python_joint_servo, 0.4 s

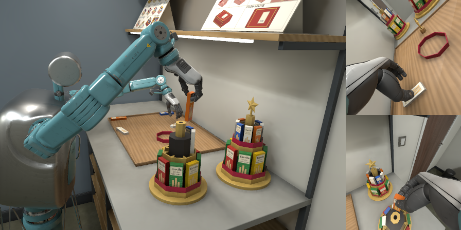R joints 153 46 -94 71 93 -98 87, 597 -320 372, 25 47 -85, 63 -74 -22, 10, tips 15 33 124, 21 57 125, 4 59 125. L joints 109 39 -79 50 108 -71 -52, 707 301 83, 12 6 -99, -52 85 -2, 43, tips 15 -18 124, 21 -76 126, 4 -75 125. Torso joints 160. Base. Camera 337 -1081 568, 24 92 -32, 97 -24 3
right.servo_j([2.665, 0.795, -1.647, 1.245, 1.617, -1.705, 1.510])
right.gripper.move(0.010)
right.move_thumb(0.015, 0.033, 0.124)
right.move_index(0.021, 0.057, 0.125)
right.move_middle(0.004, 0.059, 0.125)
left.servo_j([1.901, 0.684, -1.387, 0.876, 1.882, -1.236, -0.907])
left.gripper.move(0.043)
left.move_thumb(0.015, -0.018, 0.124)
left.move_index(0.021, -0.076, 0.126)
left.move_middle(0.004, -0.075, 0.125)
torso.move(0.160)
base.move(0.000, 0.000, 0.000)

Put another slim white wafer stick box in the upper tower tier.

right.servo_j([2.593, 0.886, -1.697, 1.316, 1.545, -1.707, 1.710])
right.gripper.move(0.000)
right.move_thumb(0.016, 0.041, 0.122)
right.move_index(0.021, 0.051, 0.123)
right.move_middle(0.005, 0.055, 0.123)
left.servo_j([1.866, 0.683, -1.432, 0.854, 1.882, -1.158, -0.985])
left.move_middle(0.004, -0.076, 0.125)
